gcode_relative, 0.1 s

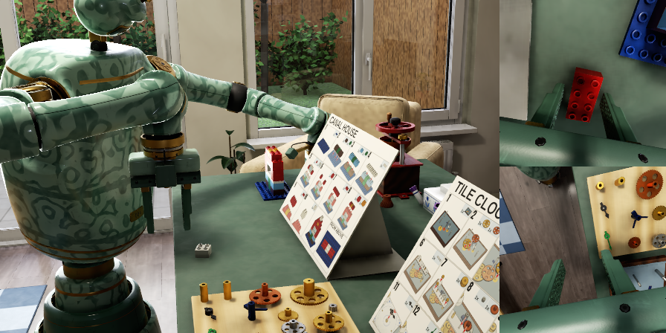R 421 -319 210, -2 0 -100, 86 50 -1, 48. L 491 437 18, 0 0 -100, -50 87 0, 48. Base. Camera 870 -1111 560, -34 90 -27, 94 34 -4

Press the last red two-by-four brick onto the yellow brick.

T2 G91 G1 X0.2 Y-0.3 Z-0.3 A0.0 B0.0 C0.0 S8.4
